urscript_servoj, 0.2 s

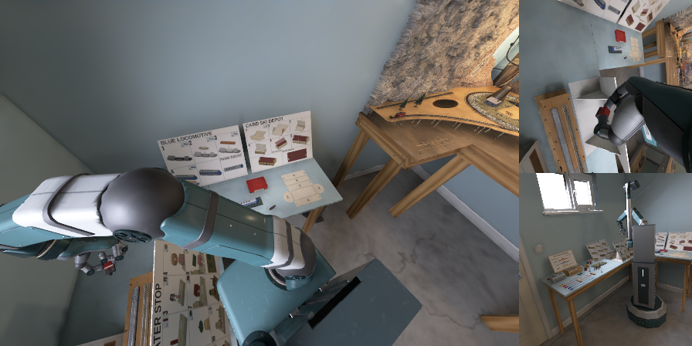R joints -57 37 77 92 127, 318 432 306, -41 24 -88, 15 -93 -33, 6, tips 17 32 107, 18 60 108, 7 45 63. Torso joints 772. Base. Camera 4 133 858, 53 -34 -78, -54 -84 0
servoj([-0.9976, 0.6511, 1.3419, 1.5981, 2.2251])
rq_move(240)
set_thumb([0.017, 0.032, 0.107])
set_index([0.018, 0.060, 0.108])
set_middle([0.007, 0.045, 0.063])
set_torso([0.772])
set_base([0.000, 0.000, 0.0000])

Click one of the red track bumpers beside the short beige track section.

servoj([-1.0003, 0.7232, 1.2924, 1.6380, 2.3763])
rq_move(255)
set_thumb([0.017, 0.035, 0.105])
set_index([0.019, 0.053, 0.105])
set_base([0.000, 0.000, 0.0001])
